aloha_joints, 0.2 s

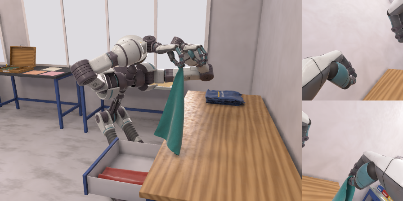R joints 151 41 -76 122 52 -84 73, 699 -27 1334, 61 9 -79, 78 12 62, 0, tips 21 47 154, 30 67 156, 5 65 155. L joints 127 49 -46 131 42 -107 60, 664 207 1316, 61 9 -78, -77 -12 -62, 0, tips 21 -50 152, 30 -64 155, 6 -63 154. Torso joints 322. Base. Camera 1708 -1064 1587, -74 60 -31, 63 78 0
[2.213, 0.862, -0.797, 2.280, 0.740, -1.867, 1.056, 0.00, 0.021, -0.050, 0.152, 0.030, -0.064, 0.155, 0.006, -0.063, 0.154, 2.635, 0.720, -1.327, 2.122, 0.910, -1.460, 1.268, 0.00, 0.021, 0.047, 0.154, 0.030, 0.067, 0.156, 0.005, 0.065, 0.155, 0.322, 0.000, 0.000, 0.000]

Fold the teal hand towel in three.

[2.214, 0.862, -0.796, 2.281, 0.742, -1.867, 1.056, 0.00, 0.022, -0.053, 0.152, 0.030, -0.063, 0.154, 0.006, -0.063, 0.154, 2.636, 0.720, -1.327, 2.124, 0.910, -1.462, 1.269, 0.00, 0.026, 0.085, 0.136, 0.028, 0.039, 0.144, 0.007, 0.052, 0.148, 0.322, 0.001, -0.002, 0.105]
